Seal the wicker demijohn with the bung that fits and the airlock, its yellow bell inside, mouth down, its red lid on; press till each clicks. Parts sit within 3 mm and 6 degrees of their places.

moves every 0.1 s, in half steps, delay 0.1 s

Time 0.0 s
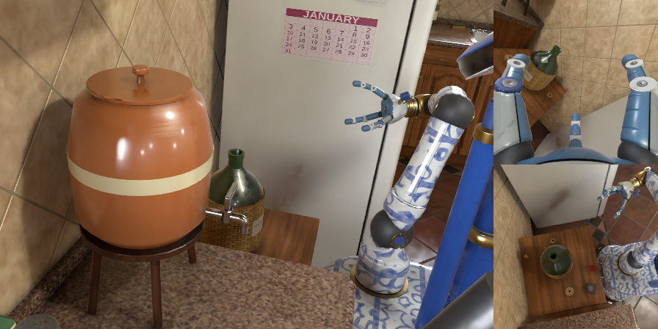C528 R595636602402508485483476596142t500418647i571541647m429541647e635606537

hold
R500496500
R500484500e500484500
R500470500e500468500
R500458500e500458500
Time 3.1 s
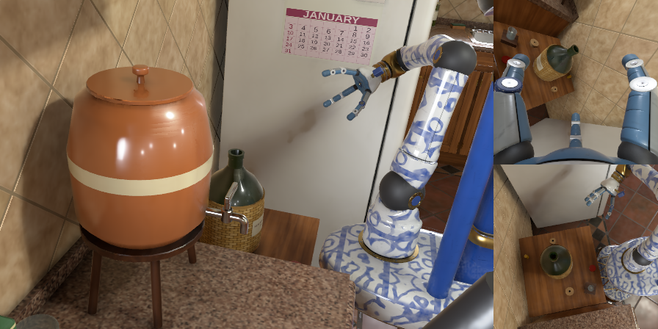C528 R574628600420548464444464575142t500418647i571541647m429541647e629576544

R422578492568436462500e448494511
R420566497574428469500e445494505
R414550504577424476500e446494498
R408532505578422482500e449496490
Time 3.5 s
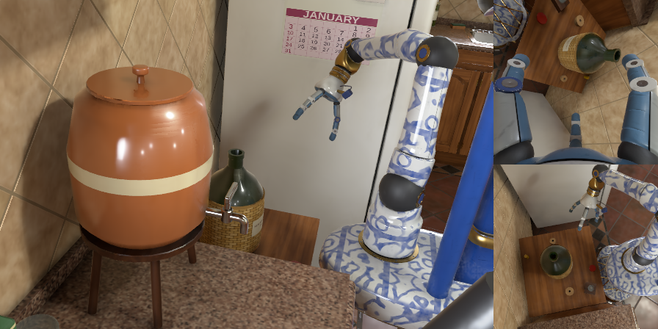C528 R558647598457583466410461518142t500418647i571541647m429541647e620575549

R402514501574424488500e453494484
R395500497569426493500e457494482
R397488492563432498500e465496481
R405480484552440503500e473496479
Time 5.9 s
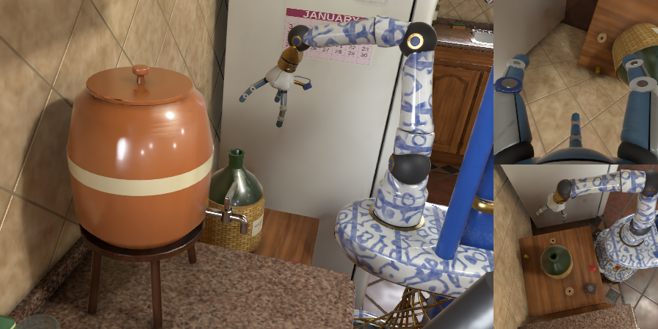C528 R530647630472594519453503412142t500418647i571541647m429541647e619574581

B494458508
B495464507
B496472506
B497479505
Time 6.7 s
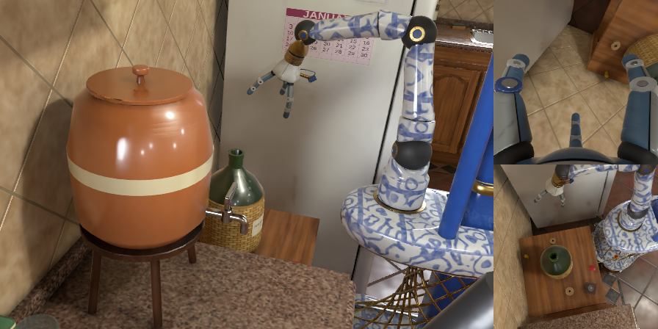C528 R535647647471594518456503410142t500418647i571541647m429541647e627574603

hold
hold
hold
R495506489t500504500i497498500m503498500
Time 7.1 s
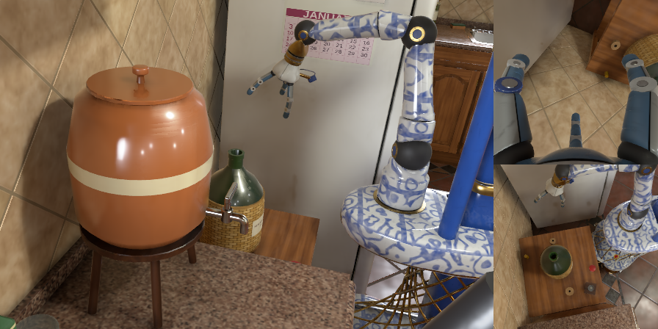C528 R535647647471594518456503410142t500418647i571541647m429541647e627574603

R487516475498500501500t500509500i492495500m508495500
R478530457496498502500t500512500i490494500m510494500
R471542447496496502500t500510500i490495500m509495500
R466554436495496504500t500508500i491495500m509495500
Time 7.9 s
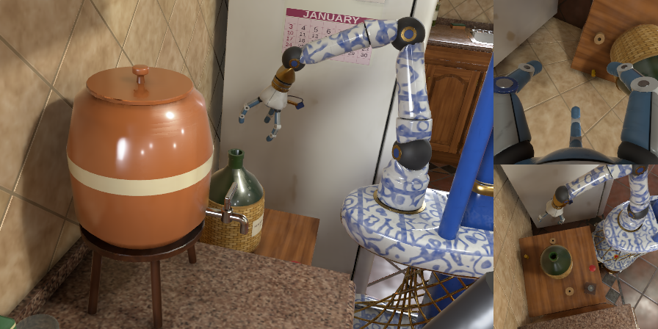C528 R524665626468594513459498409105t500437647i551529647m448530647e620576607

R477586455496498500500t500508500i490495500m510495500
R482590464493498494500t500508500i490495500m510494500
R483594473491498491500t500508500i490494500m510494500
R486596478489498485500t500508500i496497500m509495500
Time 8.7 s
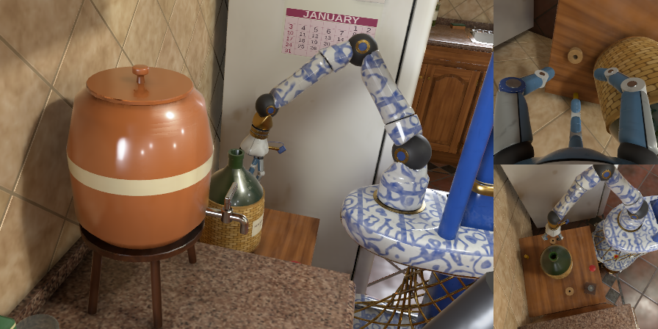C528 R517705613485599499461493408066t500457647i535520647m466520647e594594623

R496538495494498492500t500504500i499500500m500500499
R499518498497498497500t500509498i494497498m506497498
R499508498497500499500t500498501i509505502m491506502
Rm494504502
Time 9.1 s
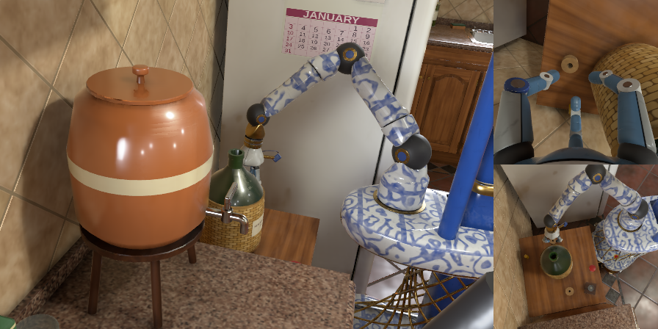C528 R516712612491599494462491408049t500465646i527516645m473515645e587602627

hold
Ri503502501
hold
R500502500
R499514503
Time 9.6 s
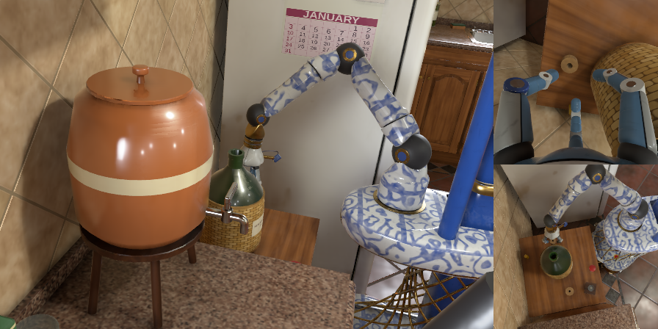C528 R516712612491599494462491408061t500462647i533519647m467519647e587602628

R498528505
R494546507
R495560509
R497562508
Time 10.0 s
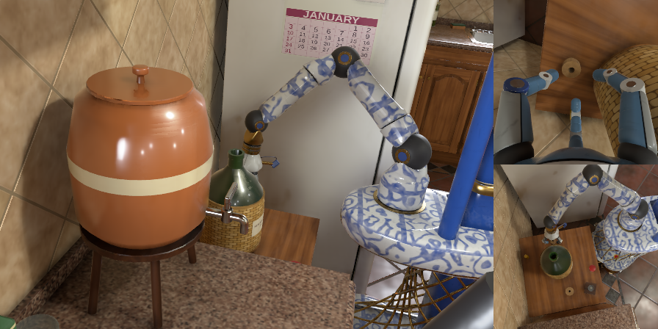C528 R515720613491599494462491408061t500462647i533519647m467519647e584606629

R498554505
R499542503
R499530503
R500516500
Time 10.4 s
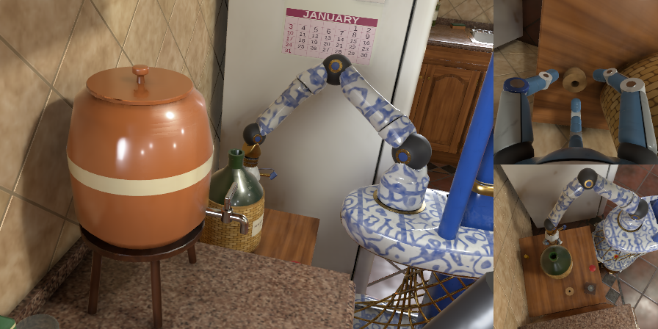C528 R515731614491599494462491408061t500462647i533519647m467519647e579612630

hold
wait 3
Rt500503500i498498500m503498500
Rt500505500i496497500m504497500
Rt500505500i496497500m504497500
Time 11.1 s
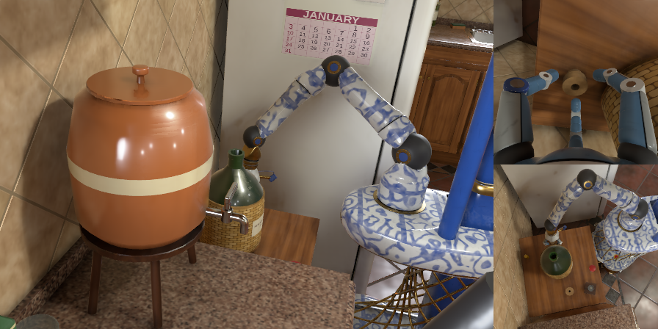C528 R515732614491599494462491408060t500462647i533519647m467519647e578613630

Rt500505500i495498500m505497500
Rt500505500i495498500m505497500
Rt500505500i495498500m505497500
Rt500505500i496497500m505497500
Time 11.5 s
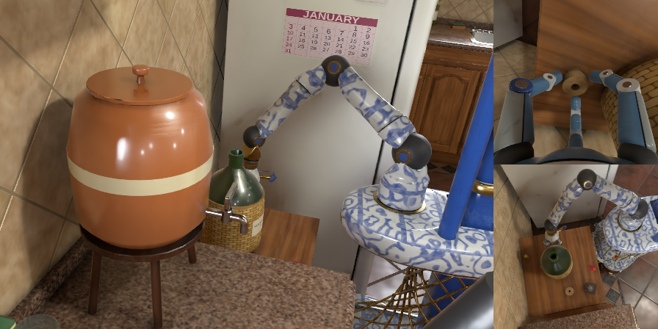C528 R515732614491599494462491408047t500469647i528516647m473516647e578613630

Rt500505500i496497500m505497500
Rt500505500i496497500m505497500
Rt500501500i499499500m502499500
Rt500505498i493496497m508496497
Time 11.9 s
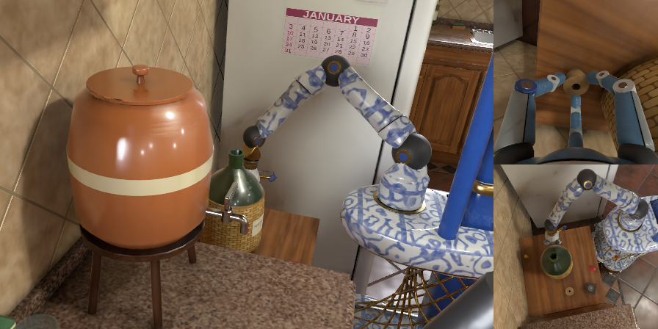C528 R515732614491599494462491408038t500473647i524514647m477513647e578613630

Rt500510496i487492494m514492493
R500498500t500514494i483490492m517490491
R500482500t500513495
R500462500i483492493
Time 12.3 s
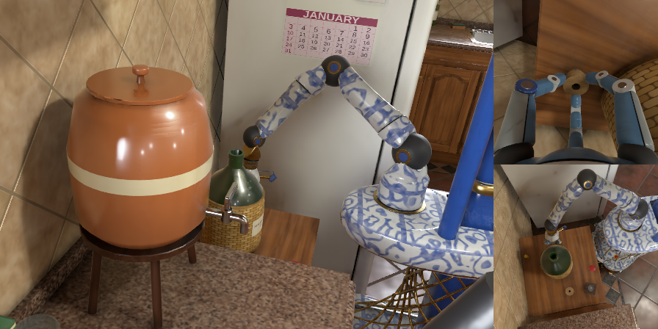C528 R515732614491599494462491408035t500474646i523512646m479513646e578613630

R502436499502500504500m515490493
R502416499506498508500
R504400498509496516500e554430478
R503392497513494523500e565422468
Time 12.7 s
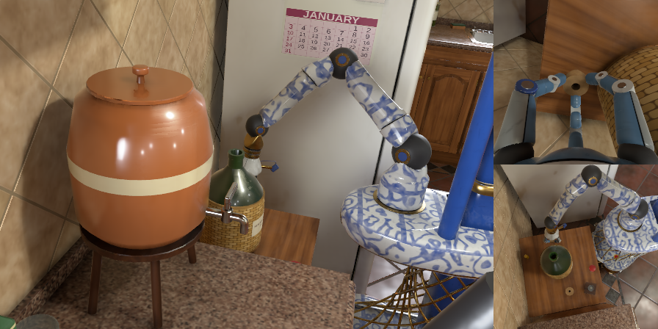C528 R515719614488599496462492408034t500475646i522513646m479512646e584605627

R504390498514494522500
R502388499514492520500
R502388499511492515500
R502390499509492511500
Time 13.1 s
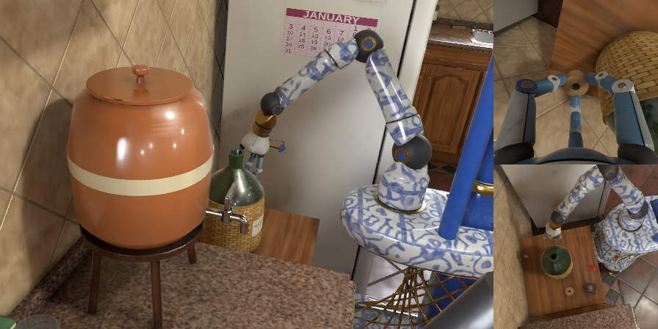C528 R515696614472596505468496405034t500475646i522513646m479512646e599588619

R502390499505492506500
R499388498503492503500
R498390495502492499500
R496390486501490497500
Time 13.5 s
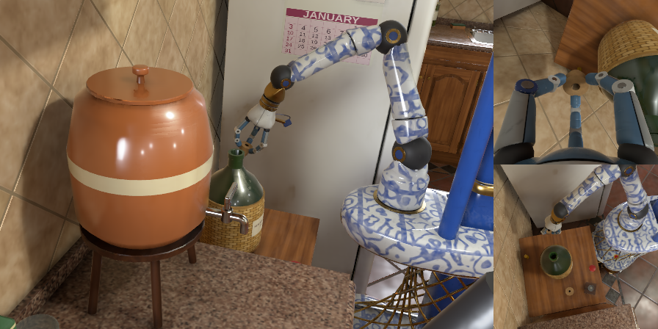C528 R515672614466594508473499404034t500475646i522513646m479512646e611580612

R494394472498490492500e507496492
R488402455497488488500i485491493m516492493e486504502
R481422434495488485500e461514507
R478440413492488482500
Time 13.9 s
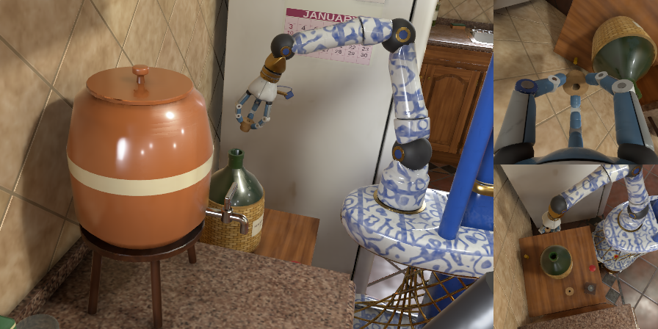C528 R514649608469595506480500402034t500475646i522513646m479512646e613578609

R475462402490488478500
R472480396488488479500
R473500398488490479500
R475514408489492481500
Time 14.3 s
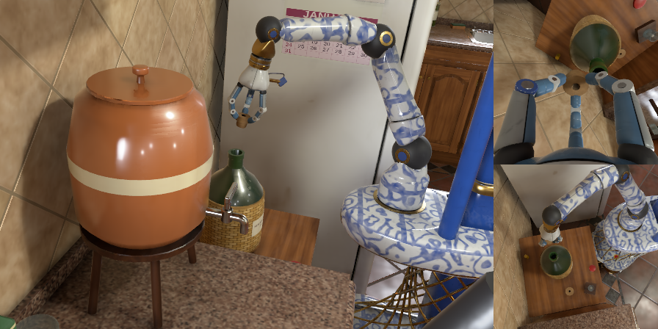C528 R509640588483598498489496401034t500475646i522513646m479512646e599584608

R482526436492494486500
R491530467495496494500
R499520487
hold
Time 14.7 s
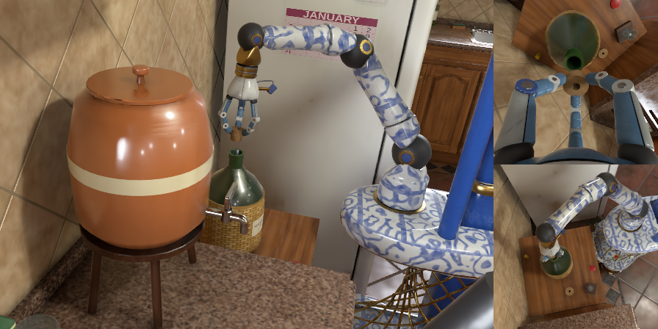C528 R505644574493599492493492401034t500475646i522513646m479512646e586591605

hold
hold
hold
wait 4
R501508502503500497500
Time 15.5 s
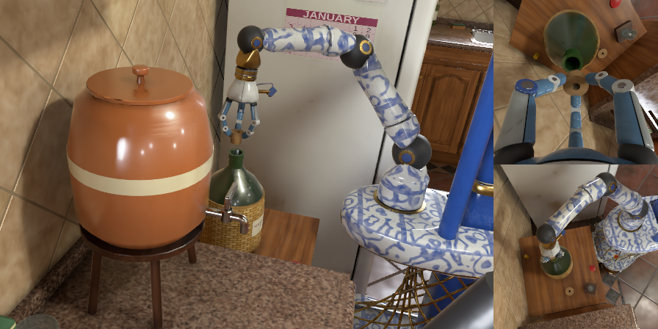C528 R505645573493599492493491401034t500475646i522513646m479512646e586591605

R502516504508500494500
R501522506511500495500
R502526505511500495500i485491493m515491493
R502524504506500495500
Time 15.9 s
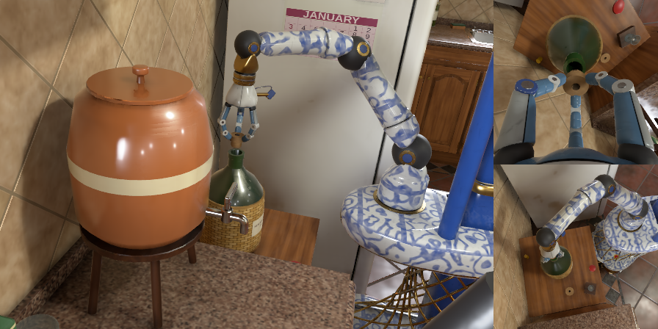C528 R505649574496600497493497400034t500475646i522513646m479512646e584592604

R500518500504500498500
R501514502
R503512501
R500516500
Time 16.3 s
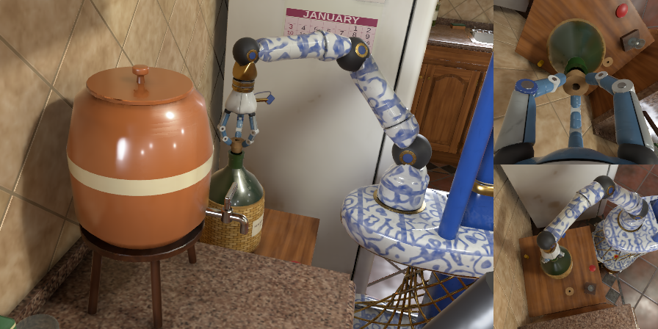C528 R506653575498600500493500400034t500475646i522513646m479512646e583592604

R500518500
R500520500
R500518500
R500512500
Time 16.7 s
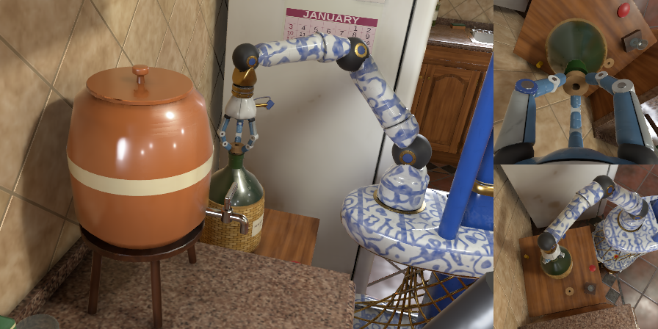C528 R506657574498600500493500400034t500475646i522513646m479512646e583593604

hold
R500500500
hold
Rt500515493i482489491m518489491
R500506500t500520490i476485486m524486486
R500510500t500521490e494506507
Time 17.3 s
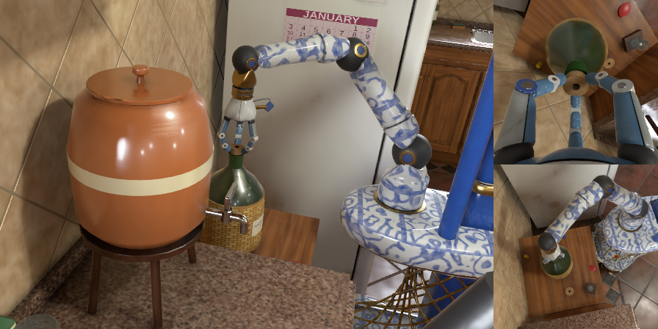C528 R506658574498600500493500400034t500475646i522512646m479512646e583593605

R500514500i476485486m525485486
R500520500
R500522500
R500526500t500520491i476486486m526486485
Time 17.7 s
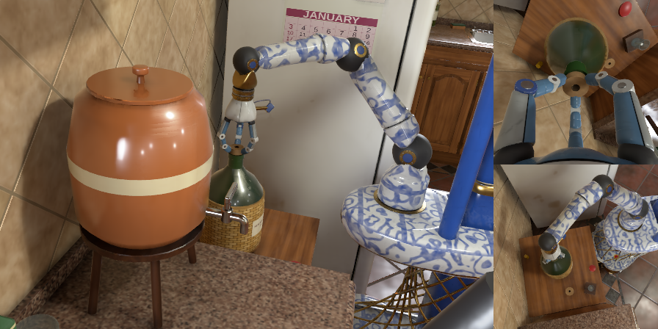C528 R506659574497600500493500400033t500475646i521512645m479512646e583593605

R500526500
hold
R500518500
R500508500
R500500500
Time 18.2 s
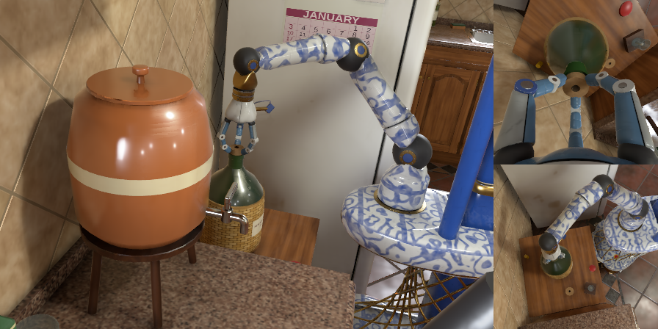C528 R506659574497600500493500400033t500476645i521513644m479512645e583593605

R500494500
R500492500
hold
hold
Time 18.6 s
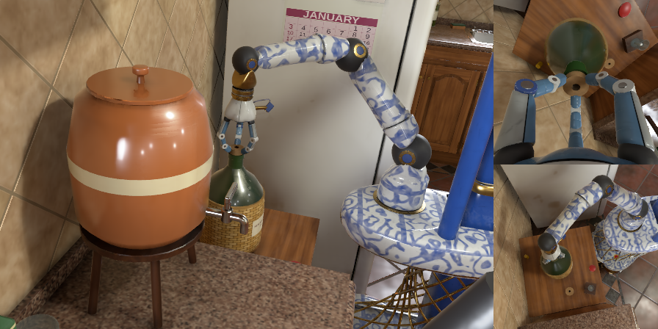C528 R506658574498600500493500400034t500475646i522513645m479512646e583593605

Rt500510496i487492494m513492494
Rt500501500i499500500m501500500
Rt500499500i501500500m499500500
Rt500499500i501501500m499501500
Rt500498499i501501499m499501499
Rt500498499i502501499m498501499
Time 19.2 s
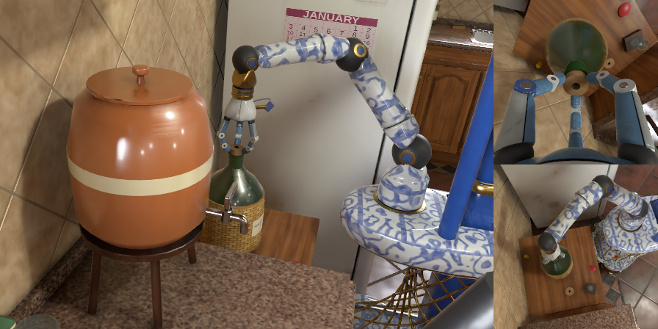C528 R506658574498600500493500400038t500473646i524514646m477513646e583593605

Rt500491500i508504500m491505500
hold
Rt500493501i506504501
Ri503502501
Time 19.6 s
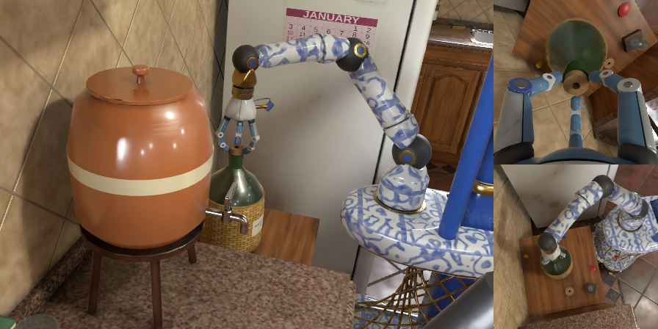C528 R506657574498600500493500400052t500466646i529517646m471517646e583593605

hold
R500502500
R500492500
R500476500
R507454490498500501500
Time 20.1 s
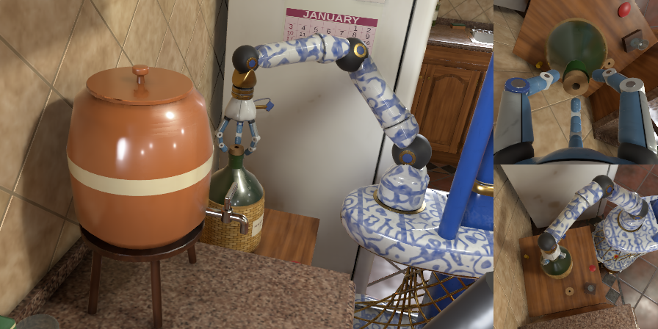C528 R506657574498600500493500400058t500463646i532519646m468518646e583593605

R517436475498498505500
R532440450494496511500
R547466426493496519500
R558492410492496521500
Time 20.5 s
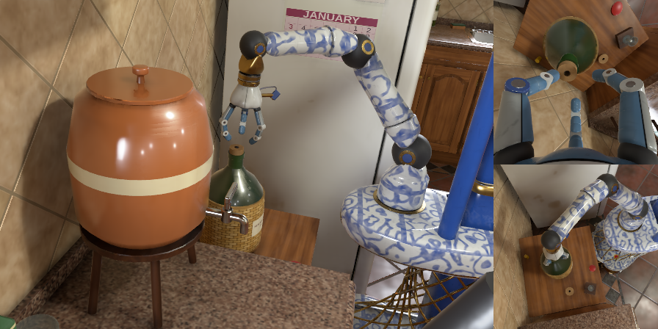C528 R509646569493600498494497400058t500463646i532519646m468518646e588589602

R560506405489494520500e572458480
R558518405489494518500e565466479
R555530409490494518500e556472474
R552546412491494515500
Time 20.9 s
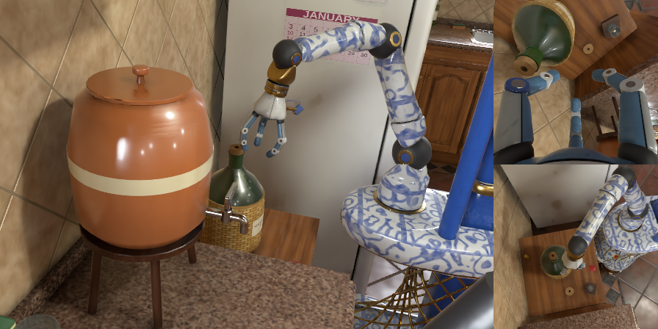C528 R520646549478597491499491400058t500463646i532519646m468518646e603579597

R547562421492494512500
R540576433494494507500
R534588445497492503500
R527598453496494500500
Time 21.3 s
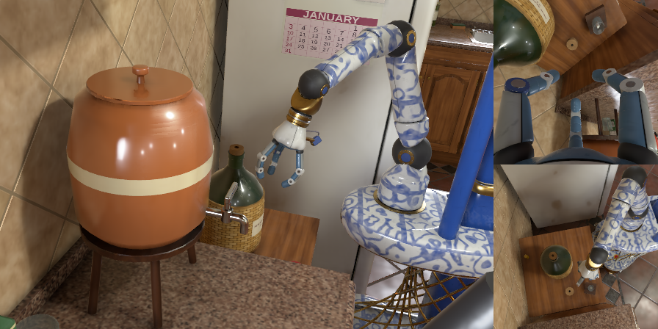C528 R530659532470594486504487401058t500463646i532519646m468518646e608576592

R521602460496494500500
R520604467497494499500
R517606470
R514606474499496498500
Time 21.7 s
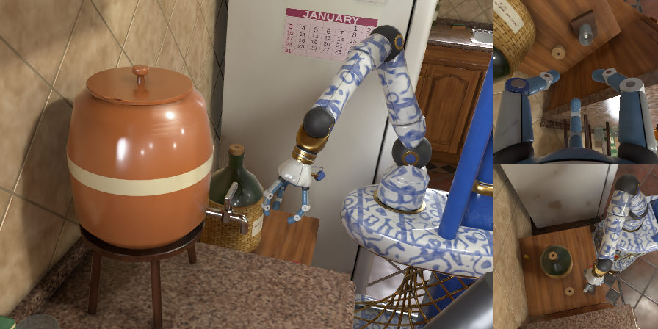C528 R535680523470594483508485402058t500463646i532519646m468518646e599580588

R513604476498496496500
R510586482
R508560490e470522474
R505534496498498501500
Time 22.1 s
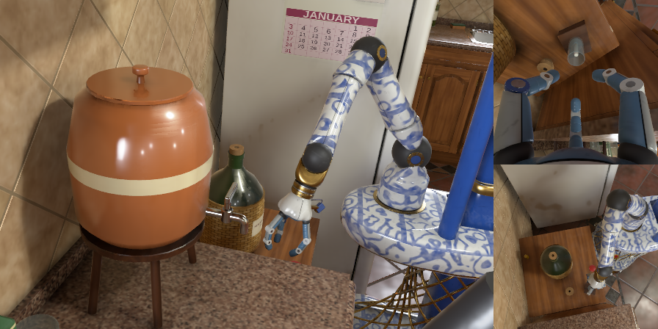C528 R538701518473594482510484402058t500463646i532519646m468518646e588586580

R501516497
hold
R500502500
hold
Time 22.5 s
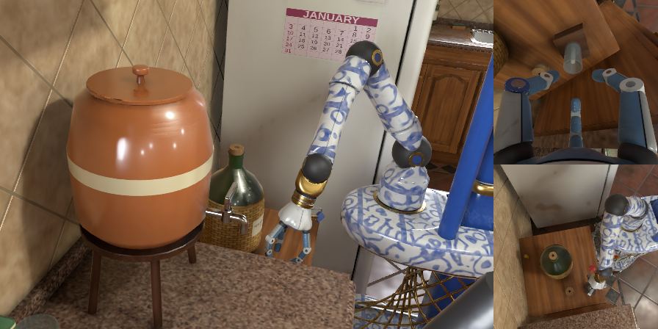C528 R539706517473594481511483402058t500463646i532519646m468518646e585588578

hold
hold
R499514503
R497528503
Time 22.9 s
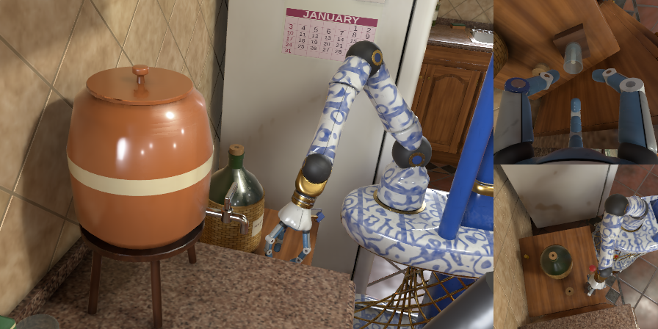C528 R539706517473594481511483402058t500463646i532519646m468518646e585588578

R495540504
R497546503
R499544503
R500538500
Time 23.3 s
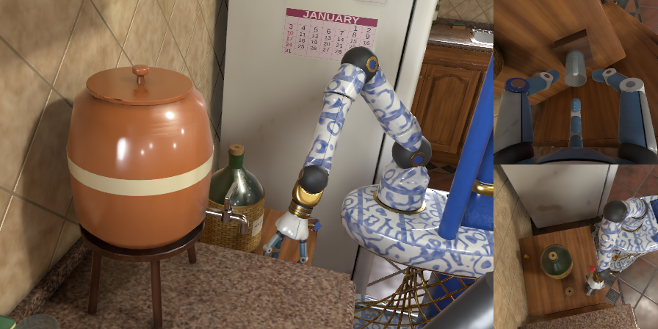C528 R538715518473594481511483402058t500463646i532519646m468518646e582592574

R500534500
R500528500
R500516500
hold
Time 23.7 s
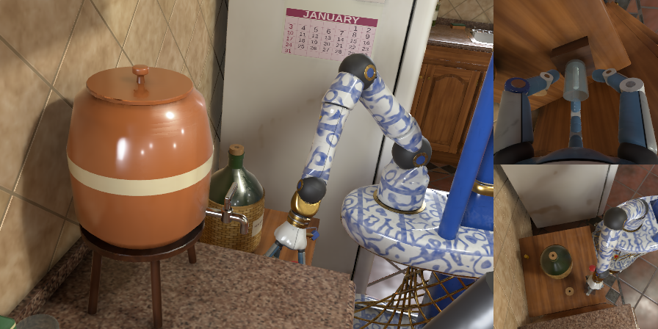C528 R538722518473594481511483402058t500463646i532519646m468518646e580595568

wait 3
Rt500502500i498499500m502499500
Rt500505500i496498500m504498500
hold
Rt500505500i496498500m504498500
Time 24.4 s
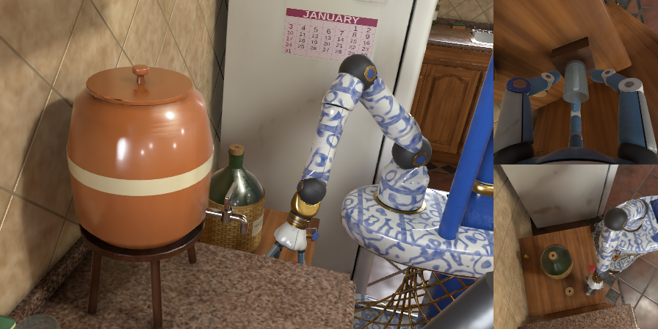C528 R538722518473594481511483402053t500466646i530517646m470517646e580595567

Rt500505500i496498500m503498500
Rt500505500i496498500m503498500
Rt500505500i496498500m503498500
Rt500505500i496498500m503498500
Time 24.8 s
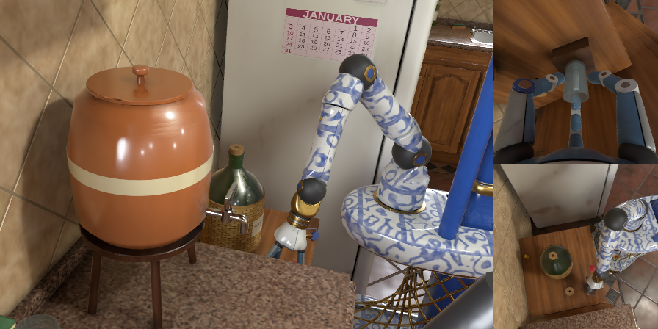C528 R538722518473594481511483402043t500472646i526515646m474515646e580595567

Rt500505500i496498500m503498500
Rt500505500i496497500m503498500
Rt500501500i499499500m501500500
Rt500505498i493495497m507496498
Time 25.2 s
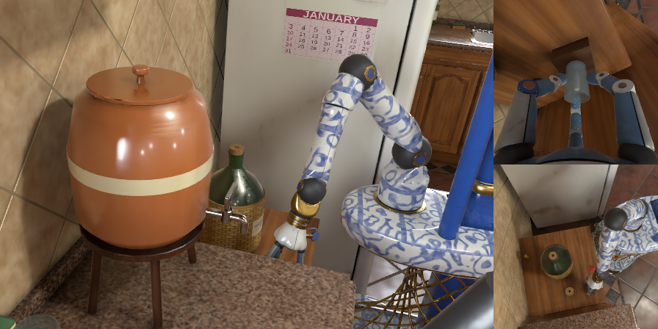C528 R538722518473594481511483402037t500476647i523514647m476514647e580595567

Rt500510495i487492493m513493494
Rt500513494i483490492m516491493
R500496500
R500482500
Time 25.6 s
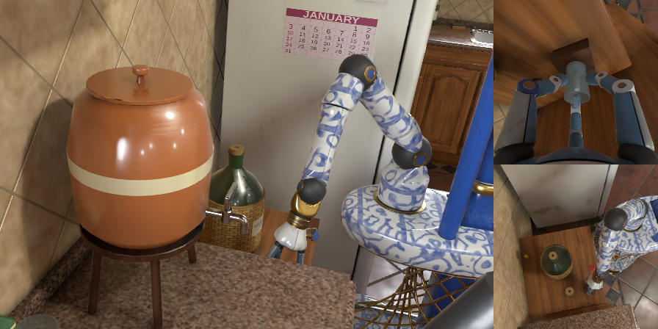C528 R538722518473594481511483402034t500477646i522513646m478513646e580595567

R501466502
R501450502
R500438500
R499426503500502500500
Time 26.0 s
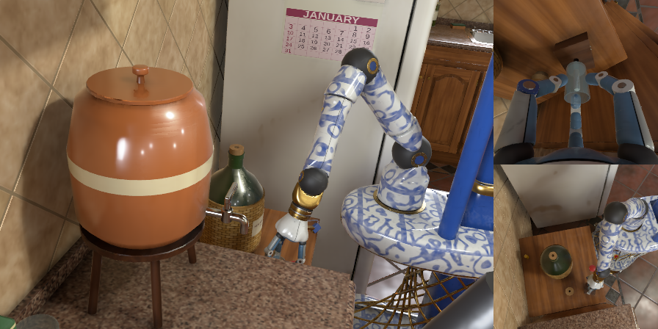C528 R538714518473594481511483402034t500477646i522513646m478513646e582592572

R495418509500506500500
R492406517499510498500
R488398523499512498500
R484394527497512499500
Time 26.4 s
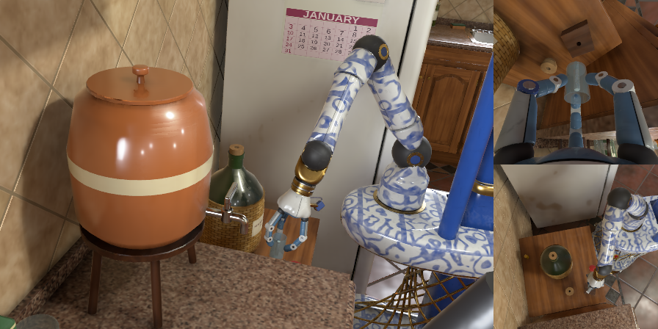C528 R537695520472594482506483402034t500477646i522513646m478513646e590585582

R482396528497512499500
R481396531500514500500
R480396533500514500500e550480519
R479398536499514498500
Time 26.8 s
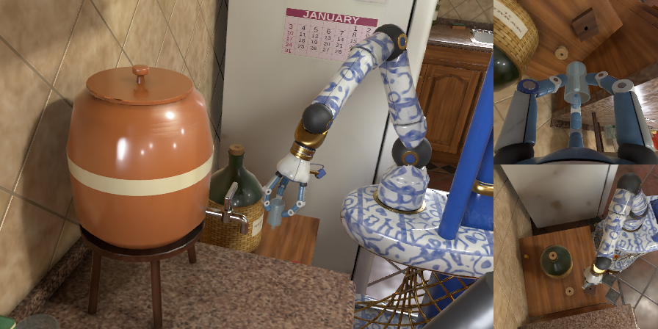C528 R533673527470594484496482402033t500477646i522513646m478513646e602579588

R476398539497514499500
R474400540497514499500
R472404546499516498500
R468410554499516498500
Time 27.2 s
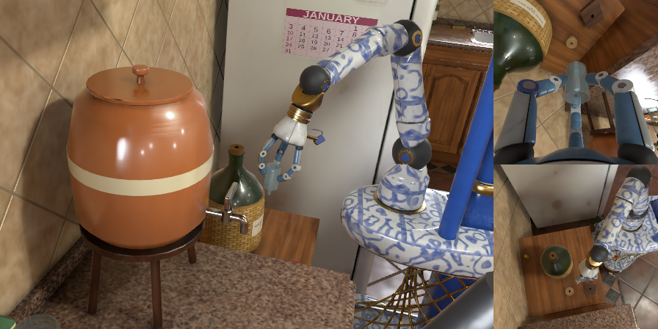C528 R528652535469594486486480403033t500477646i522513646m478513646e612575590

R463418563500516500500
R456430573502518499500
R450444582502518499500
R445460591503518501500
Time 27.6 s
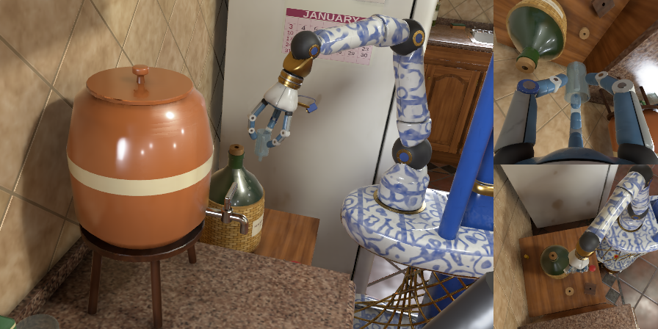C528 R521635549468594490474481405034t500477646i522513646m478513646e614575591

R447476595504518500500
R449496589504516500500
R452512582503514501500
R467522557503510501500
